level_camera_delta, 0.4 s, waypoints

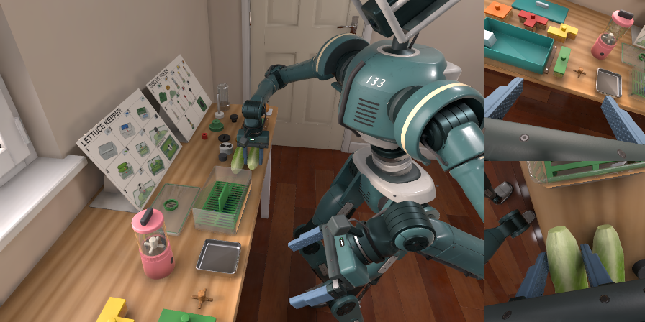R 29 690 990, 1 100 0, -99 0 16, 45. L 92 509 374, -77 64 9, 9 -2 100, 110. Base. Camera 761, -1 57 82, 100 2 0

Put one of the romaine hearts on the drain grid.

R494447487500501498497 L500500500 B500500500
